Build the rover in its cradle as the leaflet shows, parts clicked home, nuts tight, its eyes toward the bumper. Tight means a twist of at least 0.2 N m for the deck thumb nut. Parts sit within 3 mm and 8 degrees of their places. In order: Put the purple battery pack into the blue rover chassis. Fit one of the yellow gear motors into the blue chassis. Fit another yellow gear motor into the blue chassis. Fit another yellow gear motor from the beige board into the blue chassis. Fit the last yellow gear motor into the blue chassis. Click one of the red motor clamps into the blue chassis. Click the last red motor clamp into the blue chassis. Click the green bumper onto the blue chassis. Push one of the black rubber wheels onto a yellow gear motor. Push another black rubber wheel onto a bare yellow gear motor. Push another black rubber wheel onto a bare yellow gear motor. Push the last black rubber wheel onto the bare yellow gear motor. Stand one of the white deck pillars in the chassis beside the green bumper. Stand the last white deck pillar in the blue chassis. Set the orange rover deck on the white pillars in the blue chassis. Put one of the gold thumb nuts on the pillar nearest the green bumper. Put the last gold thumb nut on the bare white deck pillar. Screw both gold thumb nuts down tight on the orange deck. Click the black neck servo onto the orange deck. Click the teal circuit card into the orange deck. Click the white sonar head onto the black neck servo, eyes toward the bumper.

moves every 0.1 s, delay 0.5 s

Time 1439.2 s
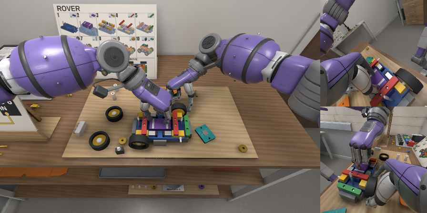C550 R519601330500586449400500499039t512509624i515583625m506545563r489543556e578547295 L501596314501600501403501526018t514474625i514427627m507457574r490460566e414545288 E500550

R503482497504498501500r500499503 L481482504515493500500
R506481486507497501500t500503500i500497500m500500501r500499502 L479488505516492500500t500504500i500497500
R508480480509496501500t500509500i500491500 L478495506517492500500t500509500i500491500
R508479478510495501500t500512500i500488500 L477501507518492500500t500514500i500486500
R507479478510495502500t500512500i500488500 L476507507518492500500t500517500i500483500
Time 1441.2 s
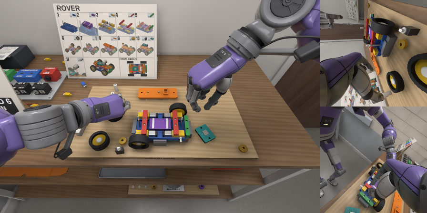C550 R529571305501600497403500476002t516534623i516558623m506544573r490540565e612529273 L463596328480555581403499476047t515496624i515411626m506457574r490460566e385551251 E500550

hold
hold
R499500499
hold
hold
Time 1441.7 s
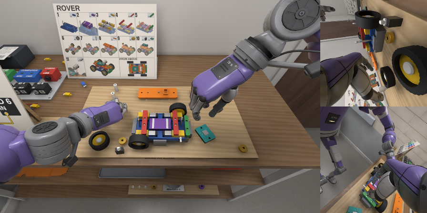C551 R530573302500600500403500474012t515528624i515566626m506544574r490540566e614530271 L461600329477550584403500474047t515496624i515411626m506457574r490460566e386554250 E500550

hold
L500509500
L500518500t500496500i500502500
L500522499t500494500i500504500
L500520499t500494500i500504500e503507501
L500513500t500495500i500504500
Lt500495500i500504500
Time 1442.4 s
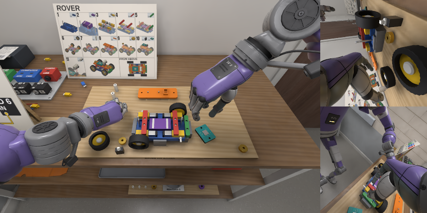C551 R530573302500600500403500474012t515527624i515566626m506544574r490540566e614530271 L462600329477550584403500474047t515496624i515411626m506457574r490460566e386554250 E500550

Li500505500
Lt500501500i500505500
Lt501494500i501506500r500500499
Lt502480498i502519498m500500497r500500497
R498499501 L500498500t503466493i503529494
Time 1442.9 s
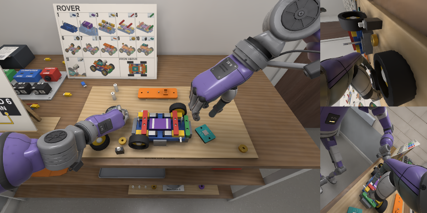C551 R530573302500600500403500474012t515527624i515566626m506544574r490540566e614530271 L462609329477550584403500474039t515489624i515415626m506457574r490460566e387558250 E500550

R489496505 L502490501497500499500t503465492i503532492m500500497r500500497
R477495511 L503483502493501499500t503464491i503535491m500500497r500500497
R469508516e476499526 L506483503488502499500m500500497
R467523517e474506526 L509488503483502498500m500500497r500500497
R467532517e472512525 L511489504481502497500m500500497r500500497
